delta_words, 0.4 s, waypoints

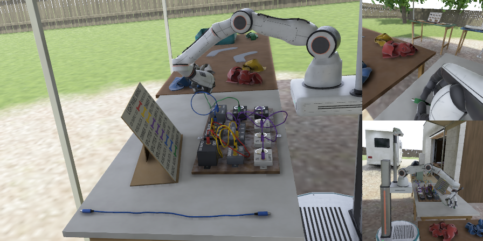R 57 656 2106, -8 87 50, 99 0 15, 0, tips 25 51 155, 26 78 157, 10 64 89, -14 61 80, -31 60 72. Base. Camera 687, -4 36 93, 99 11 0

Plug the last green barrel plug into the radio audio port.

R left 20 up 62 near 47 tipnear 9 cw 11 tipleft 13 open 1t501507497i501494497m500500500r500500500l501500500 B500500500
